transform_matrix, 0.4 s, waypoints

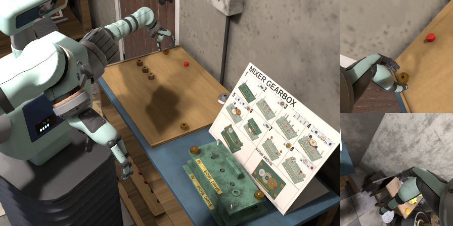R 431 -135 1312, 0 0 -100, 100 0 0, 81, tips 13 -10 103, 18 89 104, 3 90 105. L -154 802 885, 0 0 -100, -43 -90 0, 43, tips 13 -11 104, 20 -67 106, 5 -67 105. Base. Camera 817 -455 1848, -46 60 -65, 80 60 0
right matrix: -0.001 1.000 -0.002 0.431 1.000 0.001 -0.002 -0.135 -0.002 -0.002 -1.000 1.312; gripper: 0.081; thumb: 0.013 -0.010 0.103; index: 0.018 0.089 0.104; middle: 0.003 0.090 0.105
left matrix: 0.901 -0.434 -0.001 -0.154 -0.434 -0.901 0.005 0.802 -0.003 -0.004 -1.000 0.885; gripper: 0.043; thumb: 0.013 -0.011 0.104; index: 0.020 -0.067 0.106; middle: 0.005 -0.067 0.105
base: 0.000 0.000 0.000

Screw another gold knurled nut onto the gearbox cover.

right matrix: 0.000 1.000 -0.003 0.432 1.000 0.000 0.000 -0.135 0.000 -0.003 -1.000 1.312
left matrix: 0.901 -0.434 -0.001 -0.154 -0.434 -0.901 0.005 0.802 -0.003 -0.004 -1.000 0.864; gripper: 0.044; thumb: 0.012 -0.011 0.104; index: 0.020 -0.068 0.106; middle: 0.005 -0.068 0.105
